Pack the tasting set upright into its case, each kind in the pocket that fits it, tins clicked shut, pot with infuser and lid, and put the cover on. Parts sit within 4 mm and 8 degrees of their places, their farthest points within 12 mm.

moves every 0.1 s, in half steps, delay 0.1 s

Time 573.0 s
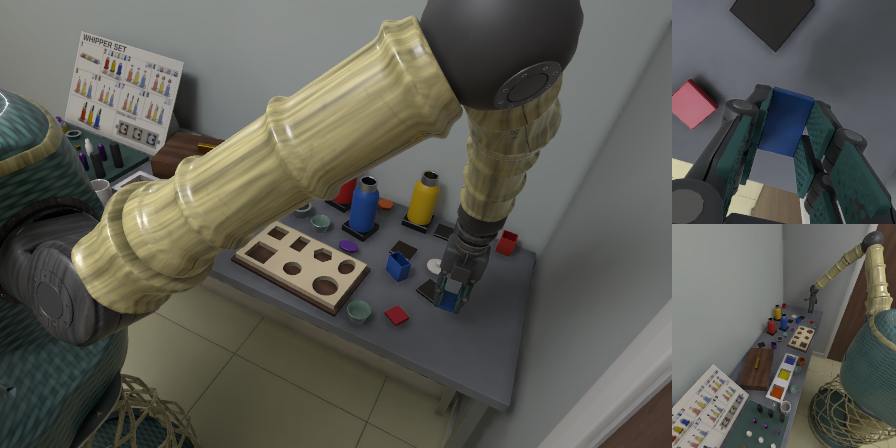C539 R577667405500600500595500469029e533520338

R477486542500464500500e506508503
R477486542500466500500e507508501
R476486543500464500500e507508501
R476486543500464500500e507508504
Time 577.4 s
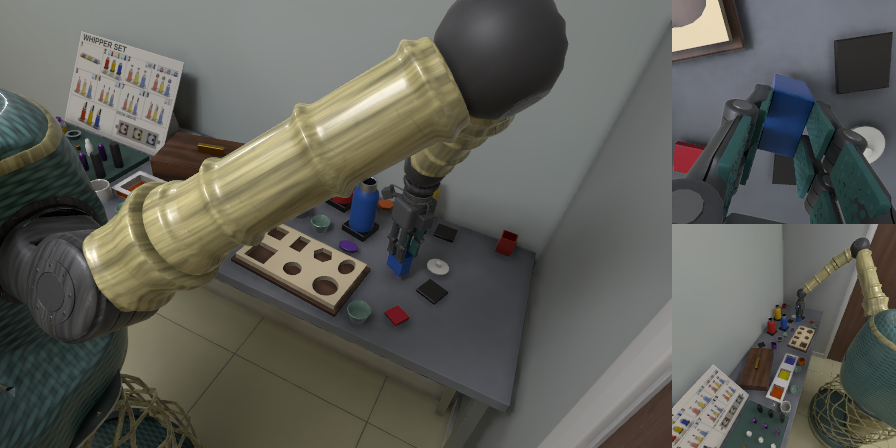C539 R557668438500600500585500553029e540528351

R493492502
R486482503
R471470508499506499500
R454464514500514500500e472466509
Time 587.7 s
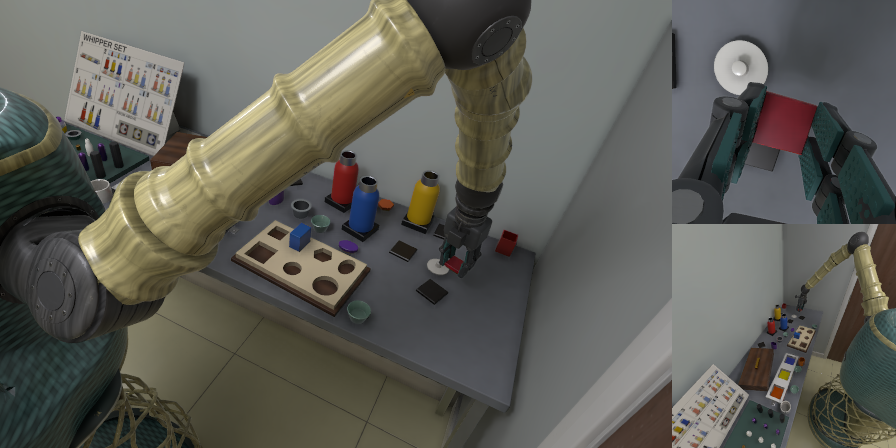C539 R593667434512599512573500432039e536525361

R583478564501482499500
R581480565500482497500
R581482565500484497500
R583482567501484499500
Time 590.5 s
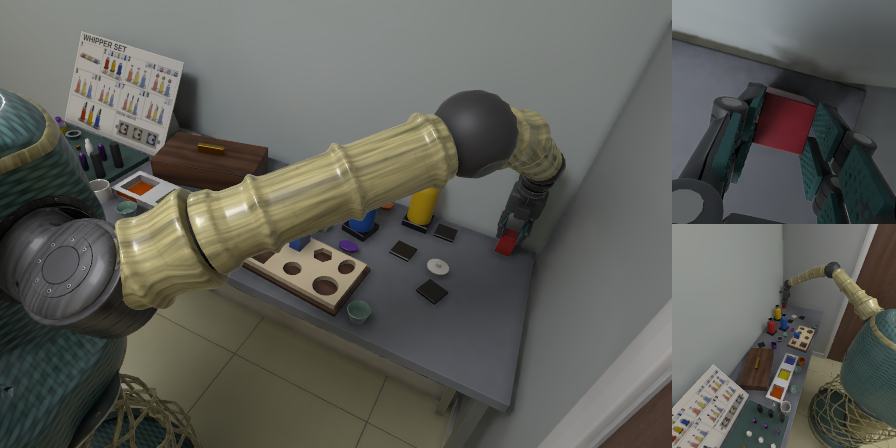C539 R634673469509598516589500454039e554564383

R499510499
R499494499
R499478499
R497468500
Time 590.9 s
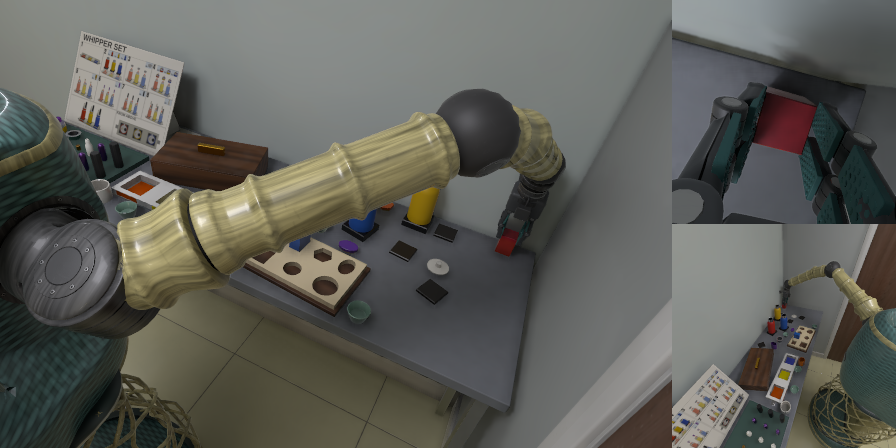C539 R634671469508598516589500454039e553562382

R496472502
R497486500
R500496500
hold
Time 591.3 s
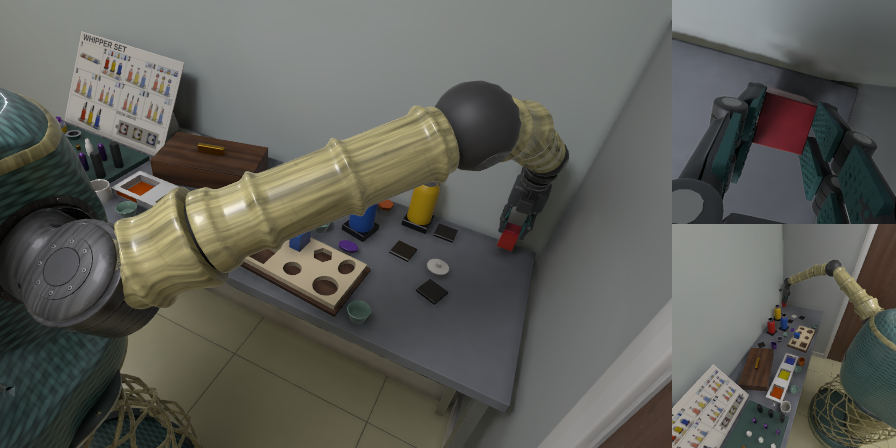C539 R634668469508598516589500454039e553560382

hold
hold
hold
R497498500
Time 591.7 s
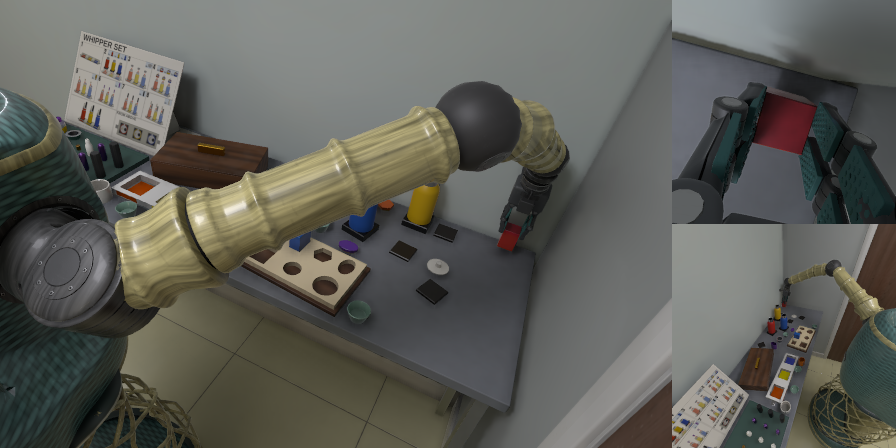C539 R634668469508598516589500454039e553560382

hold
hold
R487490499
R474484495e498480482
R453480492
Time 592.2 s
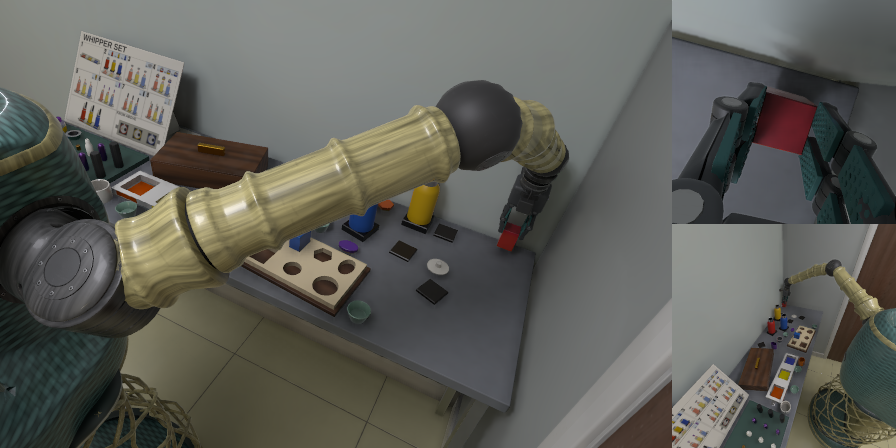C539 R632667469509598516589500454039e552558380

R433480487
R413478484
R400478481
R396478479
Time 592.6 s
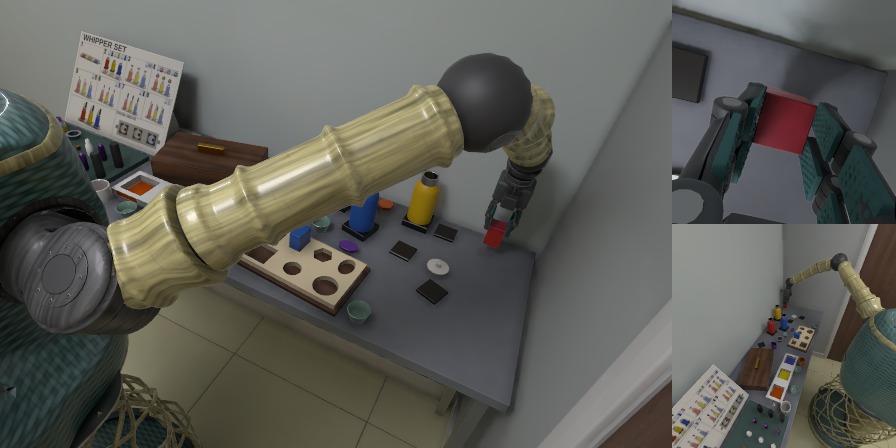C539 R617663465509598516589499454039e547543373

R396480479
R396482479499500504500
R395484481499502504500
R395484481e456440489
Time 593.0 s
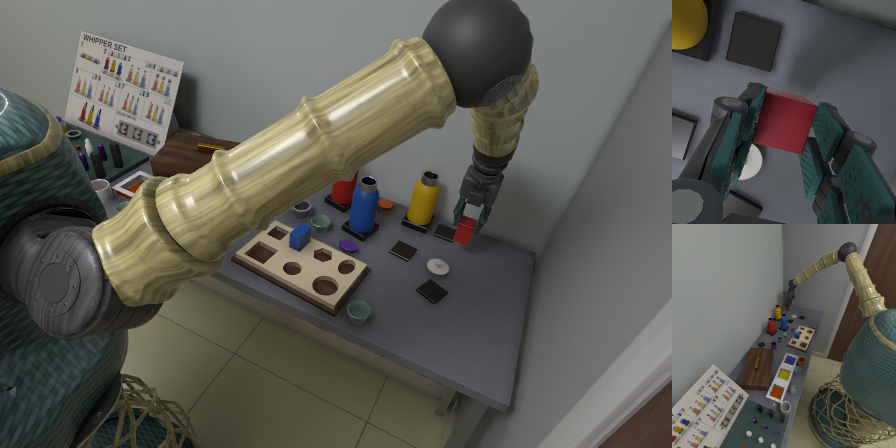C539 R594659460509598516588500453039e537528369

R395482484e453442492
R395482486e450444497
R393482488499502501500e446446505
R394484491e444448507
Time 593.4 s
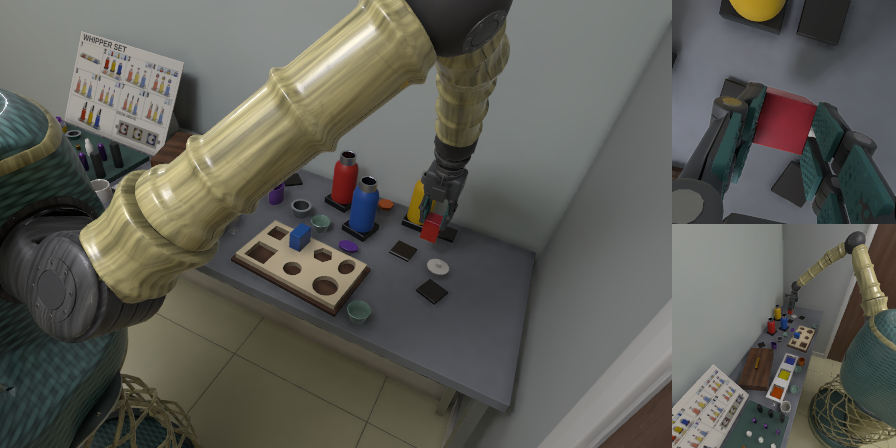C539 R571655456509598515588500452039e526515368

R394484494e442450512
R394482496e440452515
R394482499e438456516
R395484503500502503500e437460518
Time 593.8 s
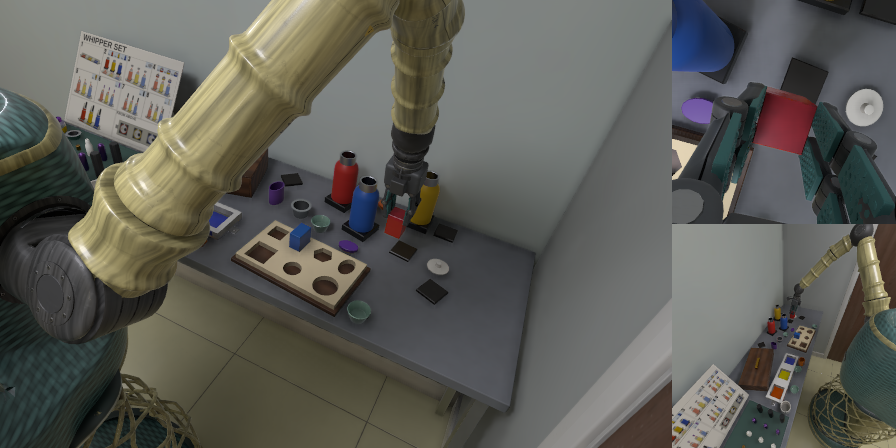C539 R548652454509598515587499451039e511504372

R394484508e434462521
R393484509e433464522
R394482510500502500500e433466522
R393484512e431470521
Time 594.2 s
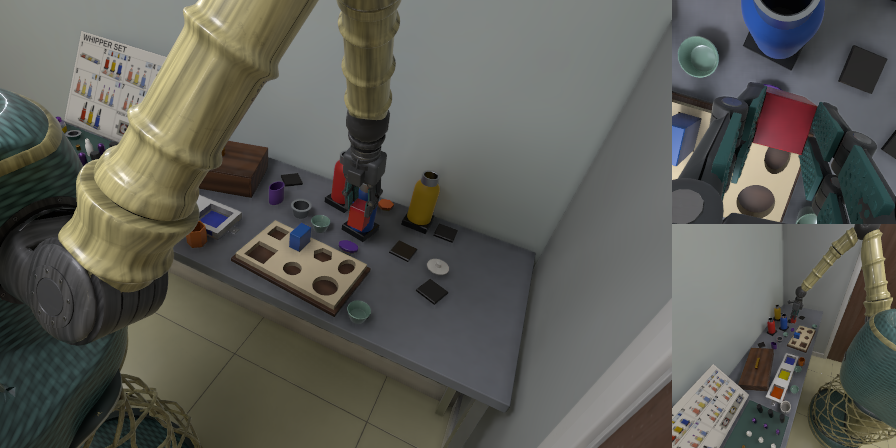C539 R525648455509598515587500450039e495495377

R394486513e431474521
R394492513500500503500
R393500512
R396514512
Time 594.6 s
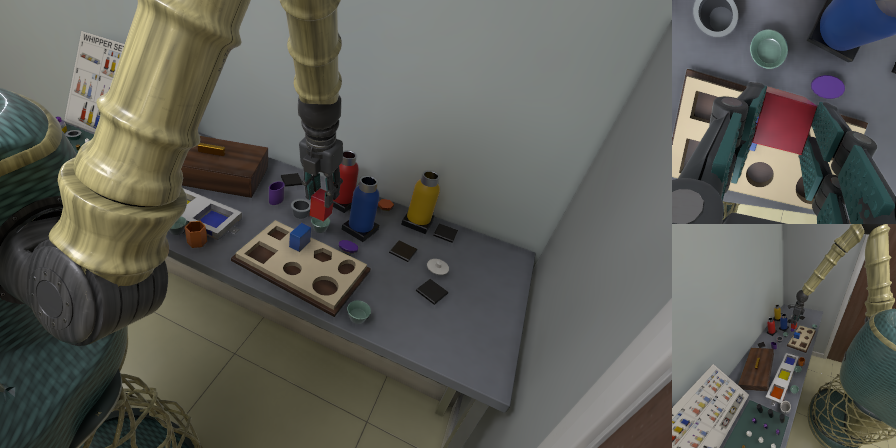C539 R502646457510598515586499449039e478490384

R403528513
R425548509
R451558509500500503500
R476550505
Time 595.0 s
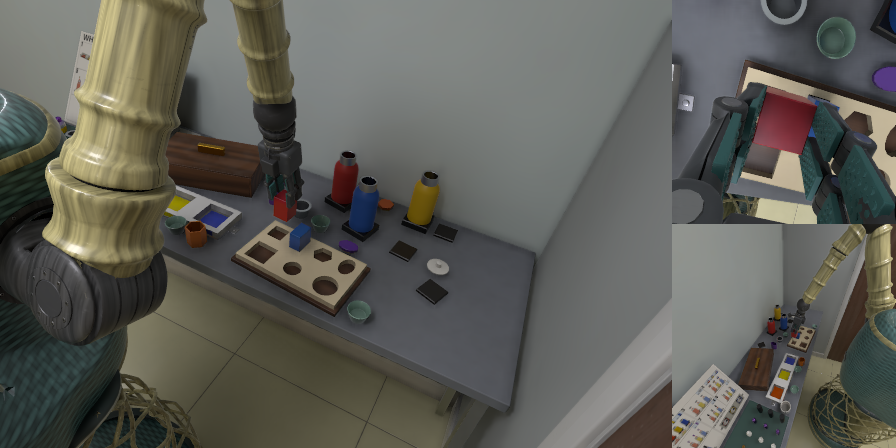C539 R483654459510598515586499449039e466492398

R493534502
R497516500
hold
hold
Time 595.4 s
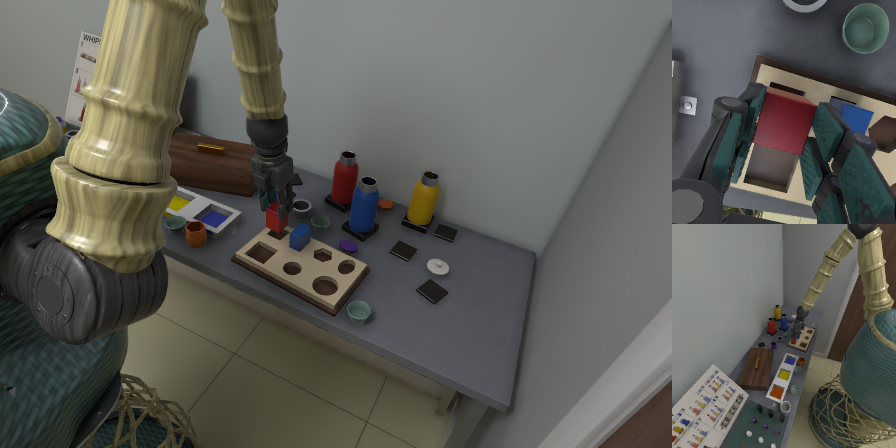C539 R481661460509598515586500449039e465494403

hold
hold
hold
R500500500
